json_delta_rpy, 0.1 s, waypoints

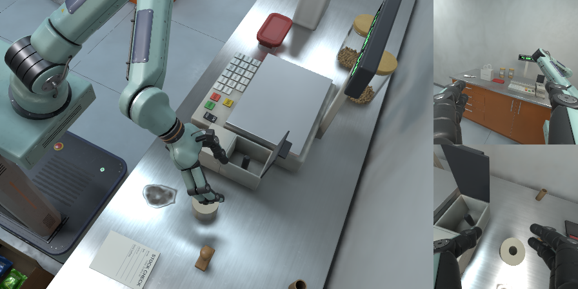R 42 -773 148, 9 -64 -76, -96 -25 10, 95, tips 0 -59 177, 15 58 178, -15 58 178. L 411 114 424, 31 -95 -9, -93 -32 18, 152, tips 0 92 177, 15 -91 178, -15 -91 178. Camera -334 -889 948, 49 17 -85, 45 -89 8

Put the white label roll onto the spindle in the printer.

{"right": {"position": {"x": -38.5, "y": 27.5, "z": -34.0}, "rotation": {"roll": 0.4, "pitch": 0.1, "yaw": -0.1}, "grip": 0.63, "thumb": {"thumb_x": 0.0, "thumb_y": -0.3, "thumb_z": 0.0}}, "left": {"position": {"x": -0.1, "y": 0.0, "z": -0.1}}}
